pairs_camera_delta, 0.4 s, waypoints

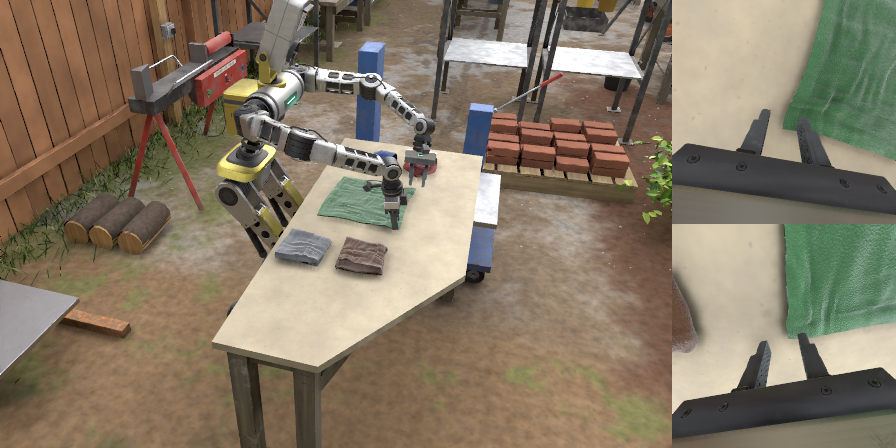R 199 -7 1802, 15 79 60, 16 -62 77, 36. L 303 -154 2023, -10 97 23, -97 -14 19, 36. Base. Camera 1803, 1 -83 -56

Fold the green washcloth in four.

R: position x=+4 y=-14 z=-11 rotation rx=-0.9 ry=-13.0 rz=-10.0 | L: position x=+2 y=-13 z=-11 rotation rx=-0.9 ry=+0.5 rz=+0.8
